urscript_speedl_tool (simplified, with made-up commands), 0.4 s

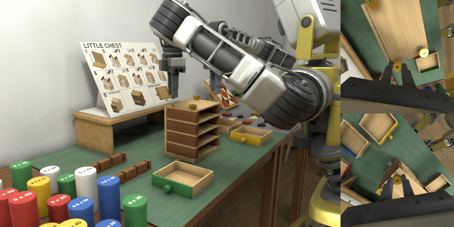R 164 159 1024, 0 100 0, 33 0 -95, 23. L 9 159 950, 0 100 0, 33 0 -94, 23. Base. Camera 383, 0 23 97, 100 0 0

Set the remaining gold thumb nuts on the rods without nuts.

right: speedl(in_tool([0.001, -0.001, 0.004, 0.00, 0.00, 0.00]), a=5)
right: rq_move(252)
left: speedl(in_tool([0.001, 0.000, 0.004, 0.00, 0.00, 0.01]), a=5)
left: rq_move(255)
set_base([0.000, 0.000, 0.000])
